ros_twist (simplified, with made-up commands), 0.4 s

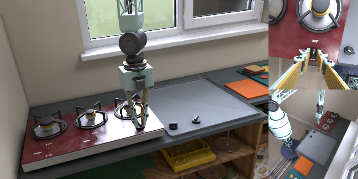R 504 -399 861, 0 0 -100, -100 1 0, 24. Base. Camera 749 416 1409, -25 -87 -43, -95 31 -7

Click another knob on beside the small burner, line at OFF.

twist: {linear: {x: -0.023, y: -0.002, z: 0.064}, angular: {x: 0.00, y: 0.00, z: 0.03}}
gripper: {position: 0.024}
cmd_vel: {linear: {x: 0.000, y: 0.000}, angular: {z: 0.000}}
